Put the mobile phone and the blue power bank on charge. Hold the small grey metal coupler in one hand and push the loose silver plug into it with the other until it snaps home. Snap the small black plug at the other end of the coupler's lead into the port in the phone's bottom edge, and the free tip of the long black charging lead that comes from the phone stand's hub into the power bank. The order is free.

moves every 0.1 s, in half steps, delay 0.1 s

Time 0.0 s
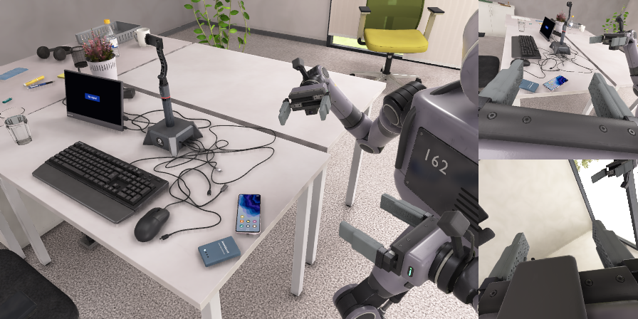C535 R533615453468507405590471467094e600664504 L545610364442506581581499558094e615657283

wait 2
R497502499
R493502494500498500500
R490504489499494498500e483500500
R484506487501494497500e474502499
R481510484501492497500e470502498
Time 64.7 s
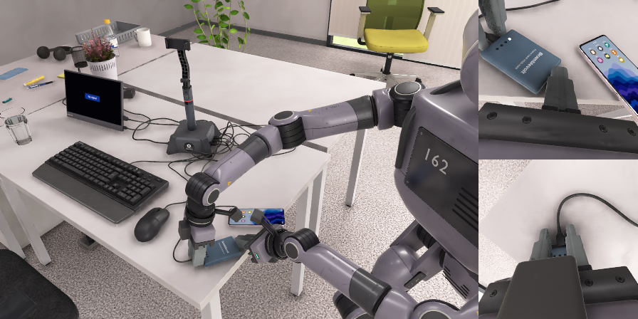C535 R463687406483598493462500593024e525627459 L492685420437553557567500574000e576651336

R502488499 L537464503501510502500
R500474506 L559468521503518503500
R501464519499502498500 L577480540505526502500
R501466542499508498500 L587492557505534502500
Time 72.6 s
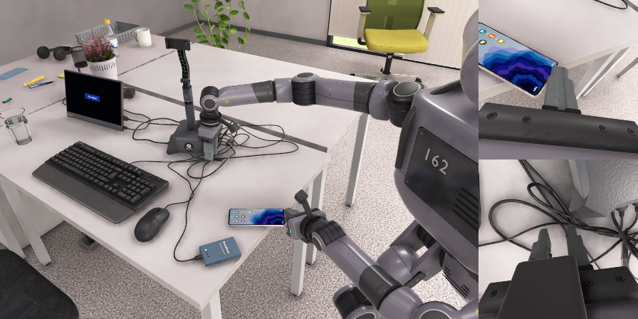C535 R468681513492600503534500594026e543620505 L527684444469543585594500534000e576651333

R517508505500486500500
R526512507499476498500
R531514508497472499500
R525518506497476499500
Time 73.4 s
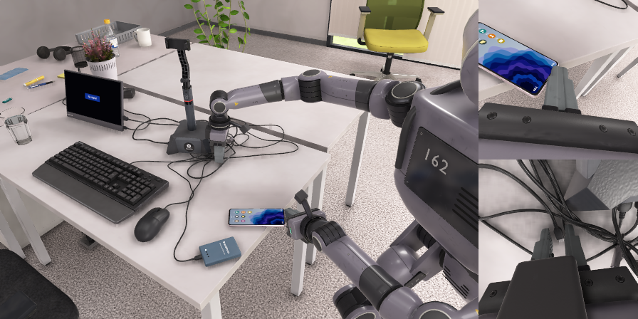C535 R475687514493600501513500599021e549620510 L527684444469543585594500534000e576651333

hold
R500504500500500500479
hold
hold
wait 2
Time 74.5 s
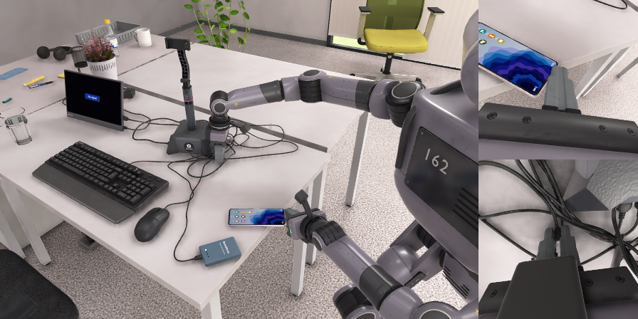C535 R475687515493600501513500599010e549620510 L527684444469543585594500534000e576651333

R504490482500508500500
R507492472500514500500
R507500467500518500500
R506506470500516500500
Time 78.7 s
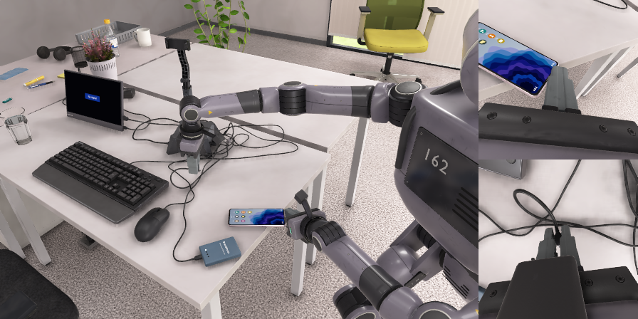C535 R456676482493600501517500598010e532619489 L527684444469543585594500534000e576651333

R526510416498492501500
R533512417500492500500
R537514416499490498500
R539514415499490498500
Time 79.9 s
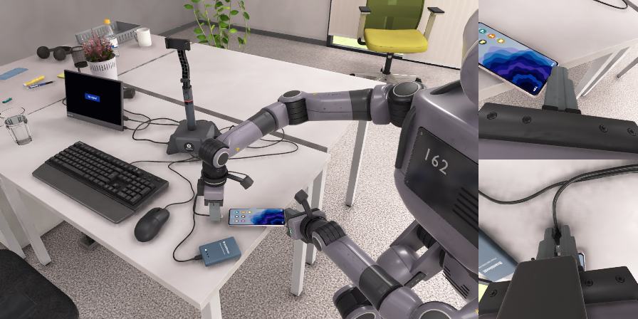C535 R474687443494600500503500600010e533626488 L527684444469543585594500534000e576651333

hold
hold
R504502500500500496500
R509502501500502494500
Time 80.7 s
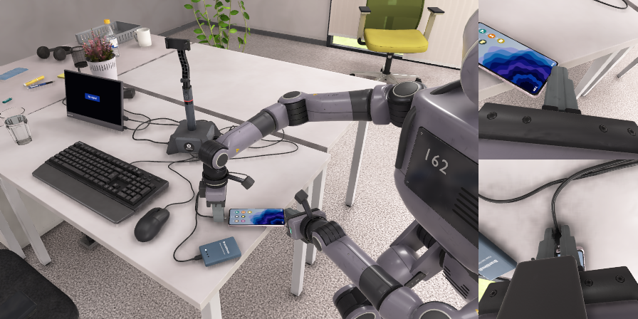C535 R477688443500600500504500600010e533627488 L527684444469543585594500534000e576651333

R500500500
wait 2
R499500498500496500500
R501500497500494500500
hold
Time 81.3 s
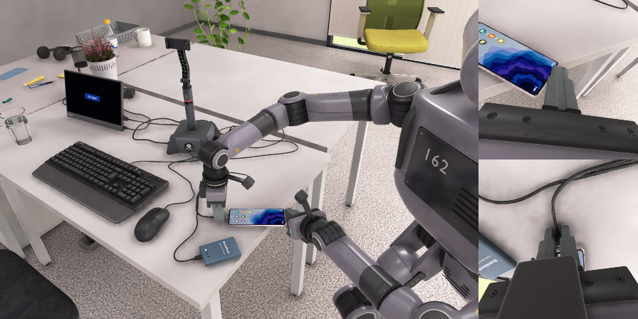C535 R477688443500600500503500600010e533627488 L527684444469543585594500534000e576651333

hold
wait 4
R504500500
R509500501
R511500500 L496500501
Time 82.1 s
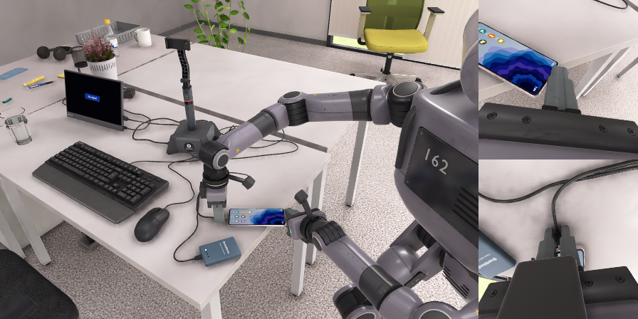C535 R478688443500600500502500600010e533627488 L527684444469543585594500534000e576651333

R511502500 L494500500
R513502500 L489500500
R516502498 L487500499
R518502498 L484500497
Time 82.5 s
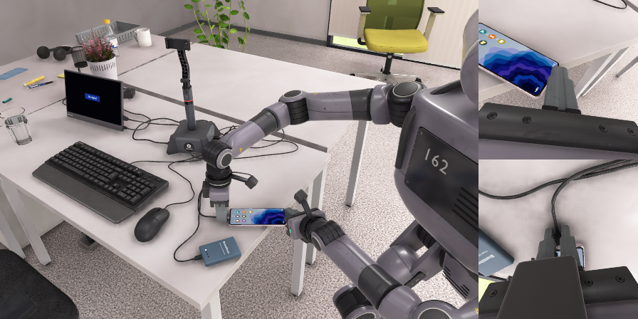C535 R479688443498600500502500600010e534627490 L527684445470543585594499534000e576651334

R520502497 L480500497
hold
hold
hold
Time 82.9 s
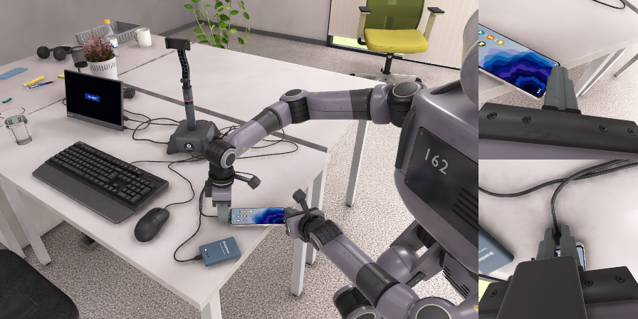C535 R480687443497600499502501600010e535627491 L527685446472544585595498532000e575650334

R519504499 L478498493
R521504499
hold
R518504498
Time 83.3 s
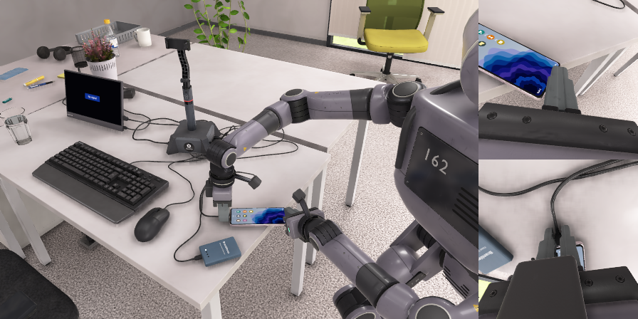C535 R481687443496600499502501600010e535627492 L527684445472544585595498532000e575650334

hold
hold
R518504498 L476498494
hold
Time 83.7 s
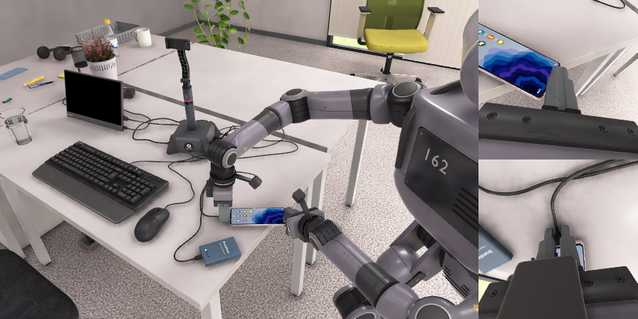C535 R481687443497600500502501600010e535627492 L527684445472544585595498532000e575650334

R518504498
hold
hold
R515506499 L480498492
R510506498 L486498492
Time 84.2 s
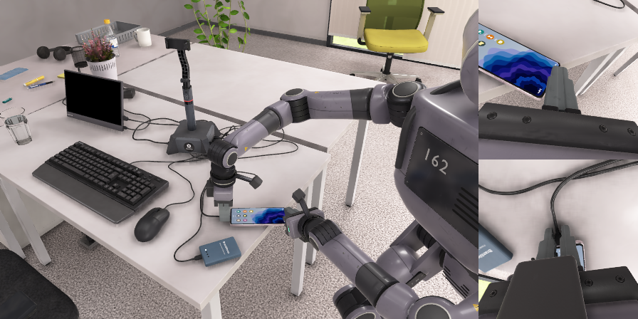C535 R481687443496600500502501600010e535627492 L527685446472544585595498532000e575650335

R506504498 L491500493
R502502499 L494500496
R502502499500498496500 L495500498
L495500498
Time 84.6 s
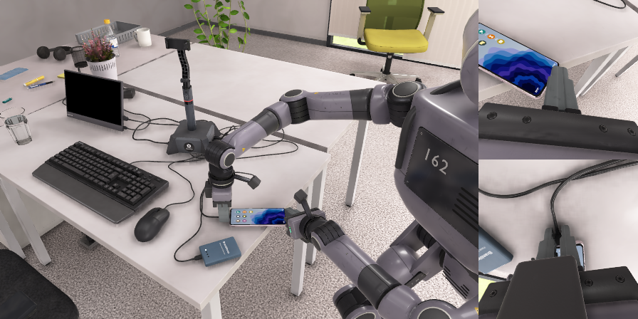C535 R481688443499600500502500600010e535627491 L527684445470544585594499533000e576651334

hold
hold
R502500499499500498511
hold
hold
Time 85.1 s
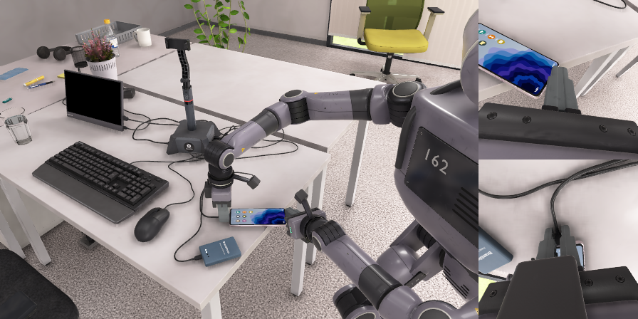C535 R481688443499600500502500600010e534627490 L527684445470543585594499534000e576651334

R504500499
hold
hold
hold
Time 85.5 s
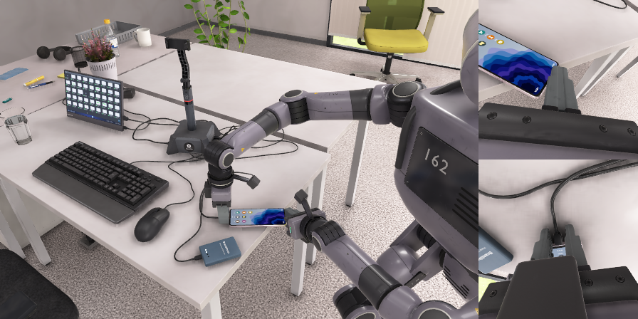C535 R481688443499600499502501600021e534627491 L527684445470543585594500534000e576651334

hold
L497498497
L498494494
R502496499 L501484487
R502486499 L506472475
R500472504 L510462462
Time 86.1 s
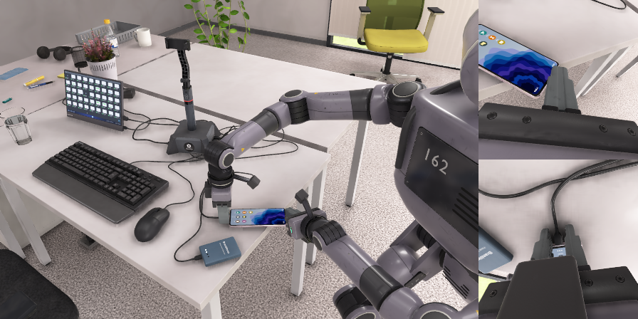C535 R481688443500600499502501600021e534627491 L527683444470544585594500534000e576651332

R497458514501500502500 L517458453
R491456533502504506478 L518464455e501490446
R485458557502508510500 L514474463e501490457
R478464579500510513500 L509484478
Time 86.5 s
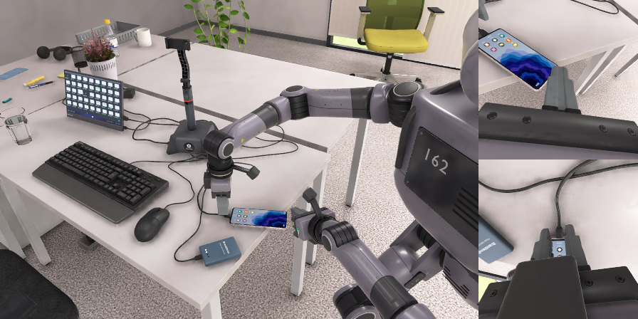C535 R480680446498600500503500600021e535624493 L530675435469543585594500534000e577650322

R475470594501512515500
R474474601504512516500
R472474602504512516500
R472474602502512516500 L500500500
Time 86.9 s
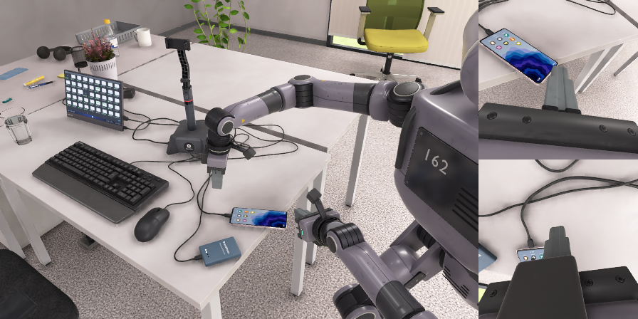C535 R475674464488599502511500599000e542620503 L531673432469543585594500534000e577650318

R474474603502512516500
R479476604504512516500
R482482602504512518500
R491488603504512518500
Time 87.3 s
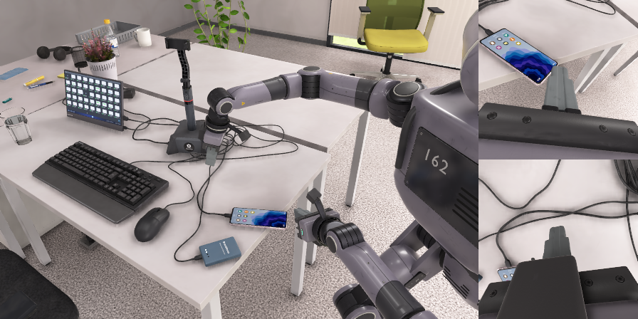C535 R469668486477597505520500598000e549617510 L531673432469543585594500534000e577650318

R501494606504512516500
R508498608506512515500
R510502609506510515500
R511502605506510515500
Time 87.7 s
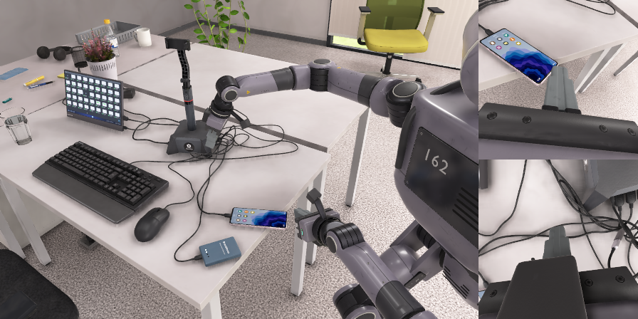C535 R469666508466594510528500596000e557614517 L531673432469543585594500534000e577650318

R511502598506510515500
R509500582504508511500
R506500557503506508500
R503500531502504506500
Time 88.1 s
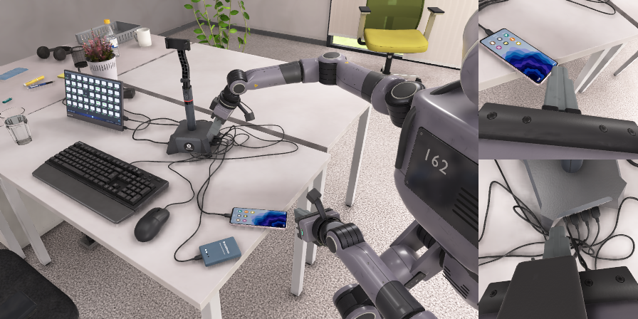C535 R470667529458589516535500594000e565611521 L531673432469543585594500534000e577650318

hold
R501500502
hold
hold
hold
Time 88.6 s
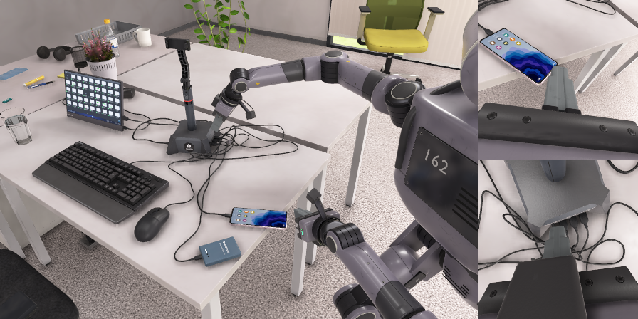C535 R471667533456588517536500593000e566610522 L531673432469543585594500534000e577650318

hold
L502498499
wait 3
R501510504
R502522506
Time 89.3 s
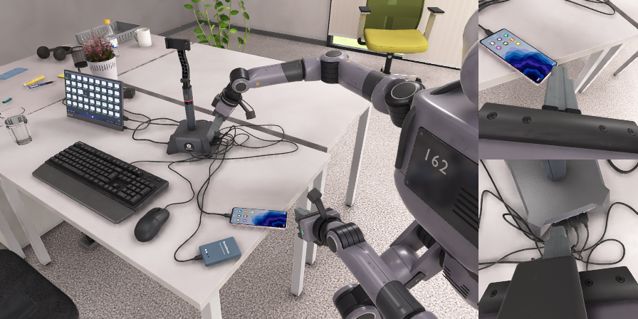C535 R471667533456588517536500593000e566610522 L531673432469543585594500534000e577650318

R503536509499500498500
R501540508
R496536508500502500500
R491526505500504500500
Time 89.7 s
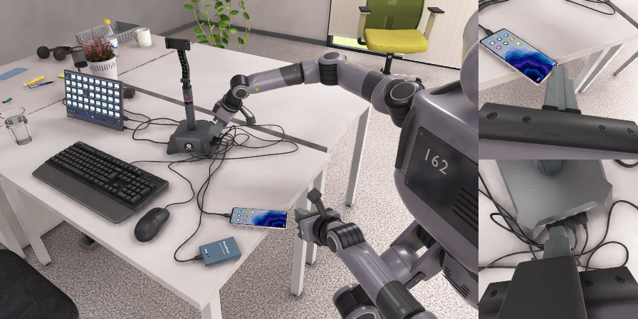C535 R471674534456588517536500593000e565612522 L531673432469543585594500534000e577650318

R482516504
R474506503501502502500
R464502507503502508500
R452502509505504513500
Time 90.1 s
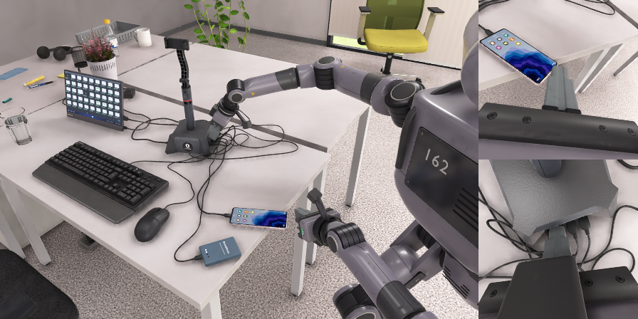C535 R467677535456588518538500592000e562614520 L531673432469543585594500534000e577650318

R447502511507506514500e463512480
R446502509507506512500
R454502508506504511500
R466500506503502509500
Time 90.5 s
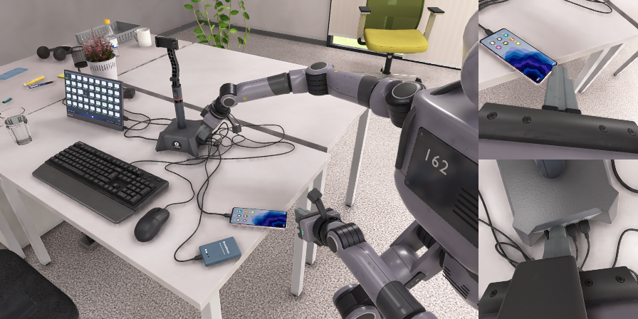C535 R457677537450583523542500591000e556617516 L531673432469543585594500534000e577650318

R481496505503502508500
hold
hold
hold
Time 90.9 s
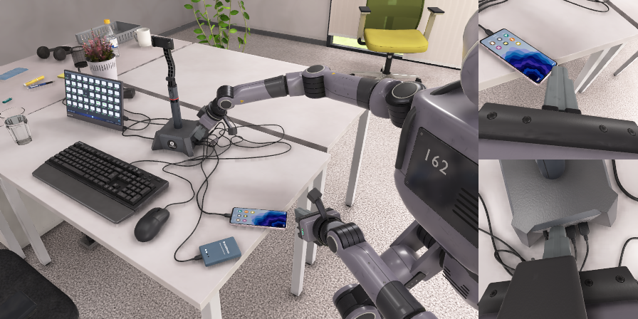C535 R454677537447581525543500590000e553618514 L531673432469543585594500534000e577650318

R489500504501502504500
R479500506503502508500
R466500506507504512500
R460498508507506514500
R464498507507506512500
